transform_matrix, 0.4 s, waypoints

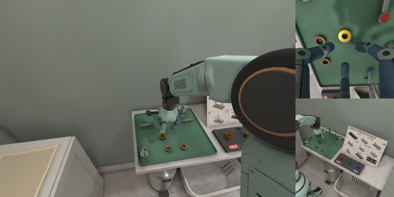R 433 43 93, 0 0 -100, 84 -55 0, 45, tips 0 -30 147, 27 15 147, -26 16 147. Base. Camera 60 197 604, 77 -12 -63, -16 -99 0
matrix: 0.548 0.836 -0.003 0.433 0.836 -0.548 -0.001 0.043 -0.002 -0.002 -1.000 0.093; gripper: 0.045; thumb: 0.000 -0.030 0.147; index: 0.027 0.015 0.147; middle: -0.026 0.016 0.147
base: 0.000 0.000 0.000

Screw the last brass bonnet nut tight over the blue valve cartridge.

matrix: 0.549 0.836 0.000 0.434 0.836 -0.549 0.002 0.055 0.002 -0.001 -1.000 0.022; index: 0.027 0.015 0.146; middle: -0.027 0.016 0.146
